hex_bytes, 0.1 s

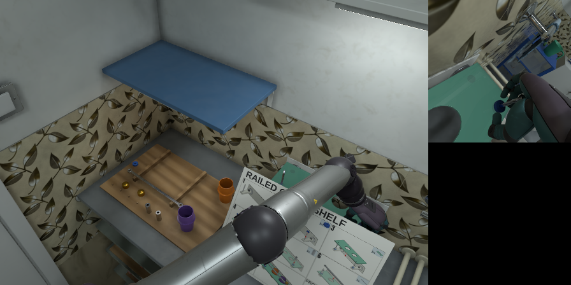R 427 826 538, 0 100 0, 93 0 -36, 18, tips 17 24 106, 17 70 108, 6 43 77, -10 40 66, -21 39 60. Base. Camera 1834, 0 68 74, 100 0 0

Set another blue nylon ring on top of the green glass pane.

7F57E56ED8047FD7E3D0E8008008008008008008007F37FB800800800800800800800800800
